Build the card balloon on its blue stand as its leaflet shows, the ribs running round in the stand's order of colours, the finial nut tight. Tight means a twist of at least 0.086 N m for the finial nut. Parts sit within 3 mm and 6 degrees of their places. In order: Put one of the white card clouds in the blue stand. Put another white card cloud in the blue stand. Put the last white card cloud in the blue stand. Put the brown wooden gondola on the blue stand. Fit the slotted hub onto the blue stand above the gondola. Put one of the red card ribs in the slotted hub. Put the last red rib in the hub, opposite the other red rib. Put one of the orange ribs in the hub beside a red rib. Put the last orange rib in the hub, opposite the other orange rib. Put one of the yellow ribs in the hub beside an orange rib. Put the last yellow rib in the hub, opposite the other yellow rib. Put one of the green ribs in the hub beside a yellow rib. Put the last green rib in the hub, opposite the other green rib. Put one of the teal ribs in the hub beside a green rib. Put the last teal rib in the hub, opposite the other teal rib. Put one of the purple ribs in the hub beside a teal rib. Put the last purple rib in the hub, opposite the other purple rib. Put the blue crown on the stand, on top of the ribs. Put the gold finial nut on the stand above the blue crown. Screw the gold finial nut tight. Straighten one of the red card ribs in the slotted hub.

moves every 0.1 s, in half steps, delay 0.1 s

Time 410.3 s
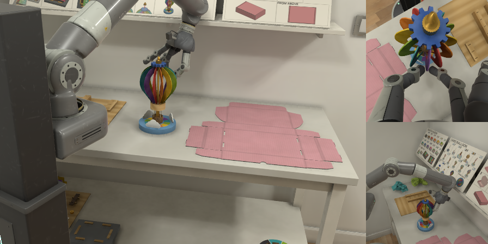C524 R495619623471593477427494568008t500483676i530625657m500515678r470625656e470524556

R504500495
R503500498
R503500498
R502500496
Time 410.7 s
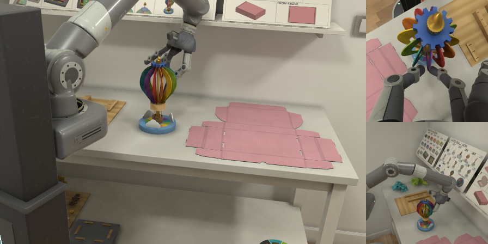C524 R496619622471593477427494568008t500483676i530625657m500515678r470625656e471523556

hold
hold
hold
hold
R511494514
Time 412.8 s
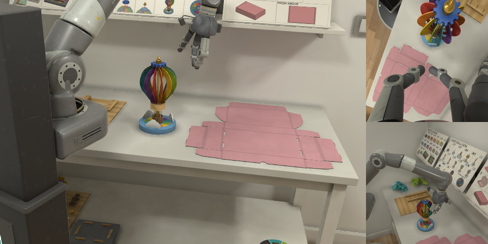C524 R518601610483599495472500596008t500483676i530625657m500515678r470625656e467507541

hold
hold
Rt500496500m500504500
Rt500488500m500513500
Rt500480500m500520500
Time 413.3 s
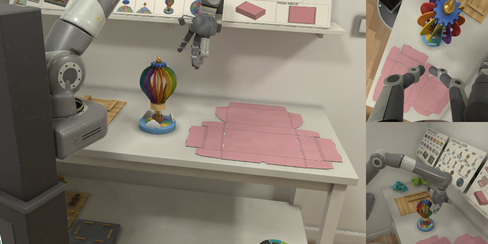C524 R518601610483599495471500596009t500482676i530625657m500515678r470625656e467507541

Rt500478500m500522500
hold
hold
hold
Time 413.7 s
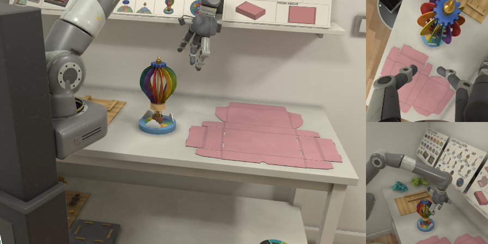C524 R518601610483599495471500596053t500462676i530625657m500537678r470625656e467507541

hold
hold
hold
hold
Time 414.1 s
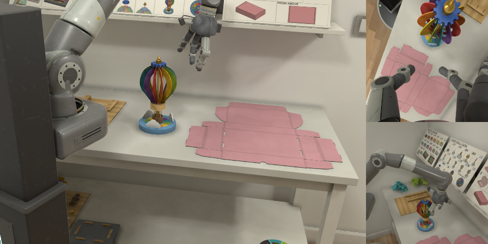C524 R518601610483599495471500596059t500458676i530625657m500540678r470625656e467507541

hold
hold
hold
hold
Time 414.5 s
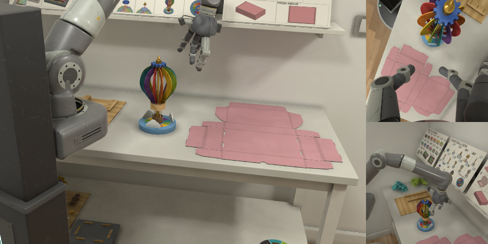C524 R518601610483599495471500596059t500458676i530625657m500540678r470625656e467507541

done
